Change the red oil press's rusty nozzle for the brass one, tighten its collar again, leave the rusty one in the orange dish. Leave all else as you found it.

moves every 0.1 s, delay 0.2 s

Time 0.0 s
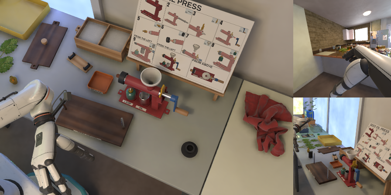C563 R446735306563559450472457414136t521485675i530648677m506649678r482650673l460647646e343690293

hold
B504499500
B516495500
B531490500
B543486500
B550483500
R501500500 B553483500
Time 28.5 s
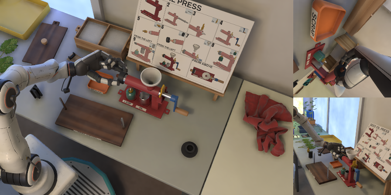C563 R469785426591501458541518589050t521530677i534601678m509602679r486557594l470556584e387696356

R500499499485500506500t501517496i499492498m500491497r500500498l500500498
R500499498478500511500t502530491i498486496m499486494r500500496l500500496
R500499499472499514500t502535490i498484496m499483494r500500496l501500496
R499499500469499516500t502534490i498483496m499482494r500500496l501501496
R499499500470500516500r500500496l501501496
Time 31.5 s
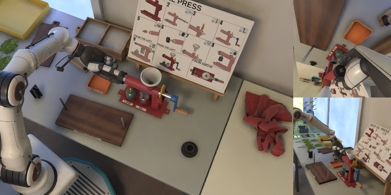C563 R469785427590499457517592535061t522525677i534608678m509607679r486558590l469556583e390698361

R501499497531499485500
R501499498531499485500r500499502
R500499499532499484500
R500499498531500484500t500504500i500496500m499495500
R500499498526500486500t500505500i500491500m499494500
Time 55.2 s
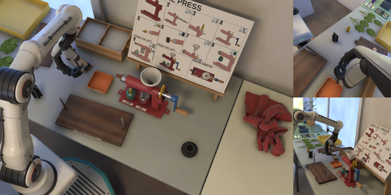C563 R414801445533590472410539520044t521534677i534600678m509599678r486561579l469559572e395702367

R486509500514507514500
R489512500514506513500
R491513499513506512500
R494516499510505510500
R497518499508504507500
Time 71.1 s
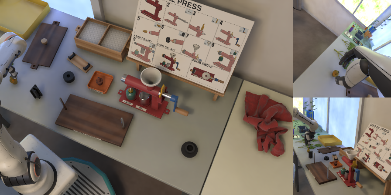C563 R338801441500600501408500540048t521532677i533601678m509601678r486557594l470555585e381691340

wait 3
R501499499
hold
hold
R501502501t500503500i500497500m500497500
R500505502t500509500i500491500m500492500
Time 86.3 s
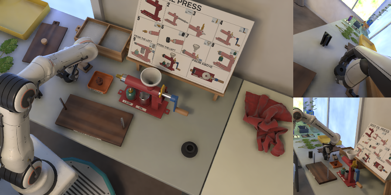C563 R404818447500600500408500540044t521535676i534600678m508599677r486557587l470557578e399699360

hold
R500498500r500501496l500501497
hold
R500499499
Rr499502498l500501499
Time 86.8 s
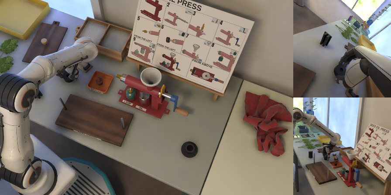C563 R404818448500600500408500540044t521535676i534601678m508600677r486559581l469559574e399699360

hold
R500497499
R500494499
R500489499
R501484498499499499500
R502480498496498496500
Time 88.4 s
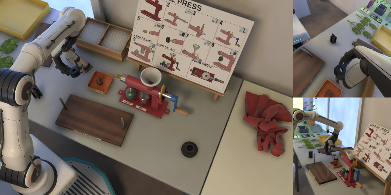C563 R417800444537588470411543515044t521535676i534601678m508600677r486560580l469560573e396703369

R519491494486493486500
R519492494486494487500
R520492494486494487500
R521492493486493486500
R520492493486493486500
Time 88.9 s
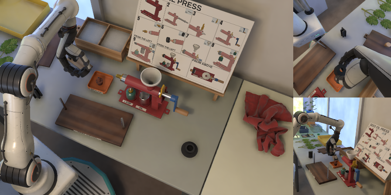C563 R428794441560567456423564493044t521535676i534601678m508600677r486560580l469560573e394710379

R520492493486493486500
R521492493486493486500
R520493492486494487500
R520494492486494487500
R521496492486494486500
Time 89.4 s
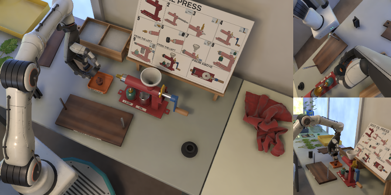C563 R440788438579538452444576467044t521535676i534601678m508600677r486560580l469560573e393716386

R521496491486494486500
R521497490487495488500
R521498489489496491500
R521499489492497493500
R519499490496498496500
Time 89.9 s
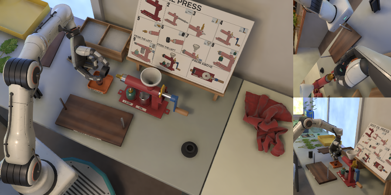C563 R452785434589508455466576444044t521535676i534601678m508600677r486560580l469560573e393721390

R515499491498499498500
R510499493
R506499496
R503499498
hold
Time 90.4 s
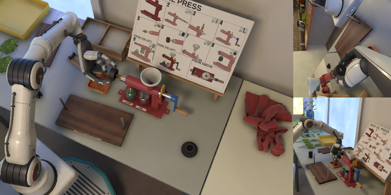C563 R460784431591500457471574439044t521535676i534601678m508600677r486560580l469560573e395720390

hold
hold
R503499497
R506500495
R509500494
R510500494
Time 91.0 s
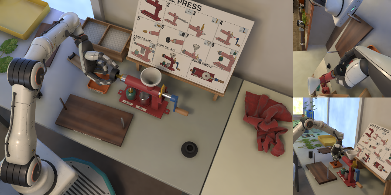C563 R462784430591500457471574439044t521535676i534601678m508600677r486560580l469560573e396720389

R510499494500499501500
R508499494t505537488i497479494r500501499
R506498495
R505499497
R503499498
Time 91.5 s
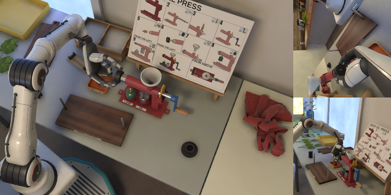C563 R466784428591501458471574439044t522535676i534601678m508600677r486561580l469560573e398719388

R502499498501500499500
R501499498507500496500
R501499498514500493500
R500498498523500490500
R500499498530500487500
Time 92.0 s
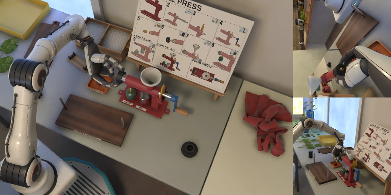C563 R468784427591500458475579444044t523535676i534601678m508599677r486561579l469560573e397716385

R499499498534500485500
R499499498535500484500
R499499498534499485500
R500499497534499485500t502537488
R500499497533499486500
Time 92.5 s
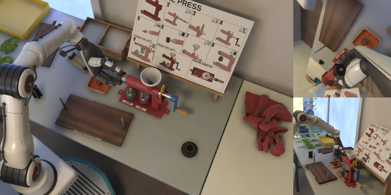C563 R468784427590499457501600498044t523534676i534601678m508599677r486561579l469560573e392703369

R500499498533499486500
R499499498533499485500
R499500498531499485500
R499500498531499485500
R499500498531499484500
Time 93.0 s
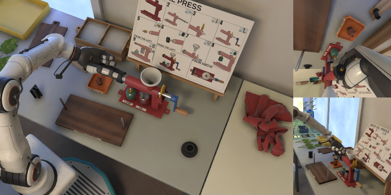C563 R468784427590500457526578556044t521534676i534600678m508599677r486561579l469560573e388695355

R500500498532500484500
R500500499529500485500
R499500499523500488500
R499499499514500492500
R498499500
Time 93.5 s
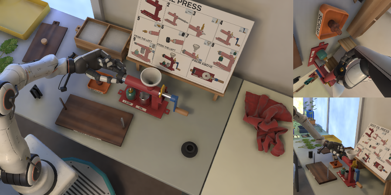C563 R468784427591501458541527587044t521534676i534600678m508599677r486561579l469560573e387695356

R497499500
R496499501
hold
hold
R499500500t503525494i498486497m501490497
R501500499498500500500t501506499i499497499m500497499
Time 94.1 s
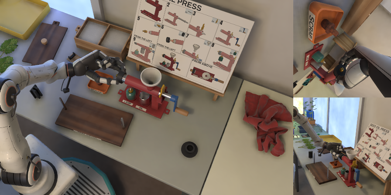C563 R468784427591501458542518589044t521535676i534600678m508599677r486561579l469560573e387696357

R502500499492500504500t500499500i500501500m500501500
R501500499484500508500t500499500i500502500m500502500
R500499499475500512500t500499500i500502500m500502500
R500499499470499515500t500499500i500502500m500502500
R500499499469499517500t500493500i500507500m500507500r500499502l500499502
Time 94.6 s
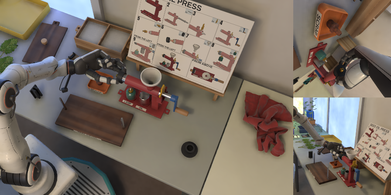C563 R468785427591499457539542582049t521531677i533602678m508602677r486561579l469560573e387695355

R500499499469500517500t500492499i500505500m501508500r500495505l501497507
R501498500470500516500t500494500i500502500m501504500r500497508l500498505
R501498500470500516500t500499500r500499505l501498507
R500499499469500516500r500500503l501498505
R500499498468500515500t500502500r500500503
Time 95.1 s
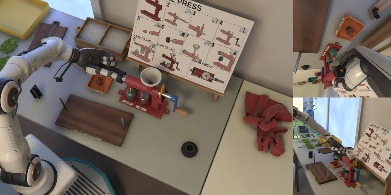C563 R468784427591500459518589541063t521524676i533607678m509608678r486557587l469557579e389697359

R501499499467501516500r500500503l501500502
R501499499467501516500r500500503l501500502
R500500499466501516500r500500503
R500499498466501515500r500500503
R501499498467501514500r500500503
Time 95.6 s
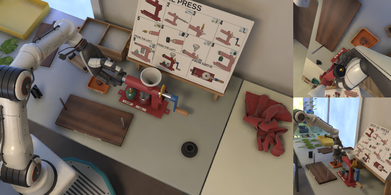C563 R468784427591502459489597479061t521525676i533607678m509608677r486557591l470555584e394707375

R501500498472501512500t500506500i500494500m500494500
R500500498479501508500t500511500i500490500m500489500
R500499498488501503500t501506500i500498500m500498500r500500499
R500499498t502518497i499494499m500494498r500500496l500501497
R500499498503501496500t503531492i498487497m500489496l501500496
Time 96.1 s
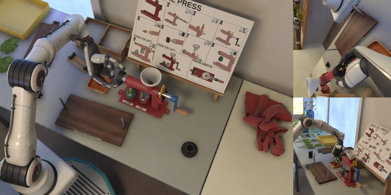C563 R468785427591502458471575440048t521531677i534601678m509600678r486557594l470555584e398718387

R500499497511501493500t503537489i498483496m499485495r500500496l501501496
R499499497520500490500t504539488i498480495m499483495r500500496l501501496
R499499497528500486500r500500496
R500500497533500484500r500501496l500501497
R500499497535500484500t504538488m500485495r500501496l500501497
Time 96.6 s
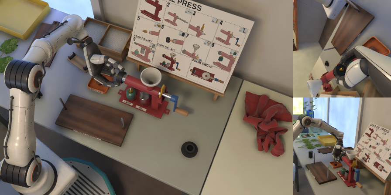C563 R468784427591500458483591463044t521534676i533600678m508599677r486557587l470557578e396711380

R500499497535500484500t504534490i499484496m500487496r499501496l500501497
R500500497535500484500t503532491i499485497m500488497r499501496l500501497
R500500497534499485500t503530492i499486497m500489497l500501497
R500500497533499485500t503529492i498487497m500490497r500502498
R500500497533500485500t503526493i498488497m500491497
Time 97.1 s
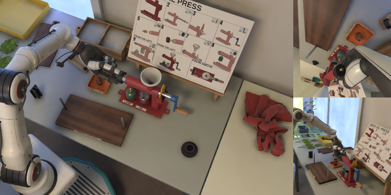C563 R468784427590499457513596526044t521533677i534599678m509598677r486558581l469559574e390699363

R501500497532500485500t504525494i499489498r500502499
R501501497532499485500r499502499
R501501497532499484500t504528493i499487497m500490497
R501501497532500484500
R501501497530500485500
